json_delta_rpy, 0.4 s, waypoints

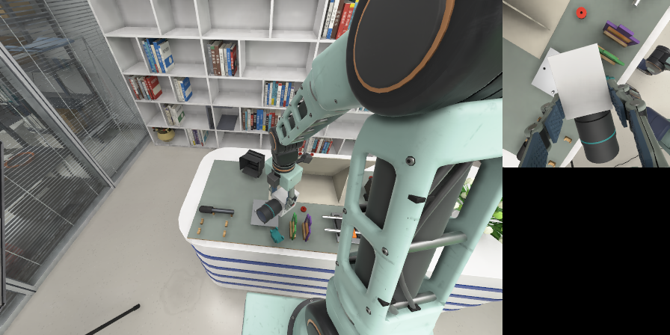R 402 81 230, 8 -7 -99, -69 -73 0, 59. Base. Camera 1 144 787, 69 7 -72, 11 -99 0

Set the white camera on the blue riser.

{"arm": {"position": {"x": -9.0, "y": -165.6, "z": 2.8}, "rotation": {"roll": -1.3, "pitch": -0.1, "yaw": -18.8}, "grip": 0.34}, "base": {"forward": 0.0, "left": -0.1, "turn_left": 0.0}}
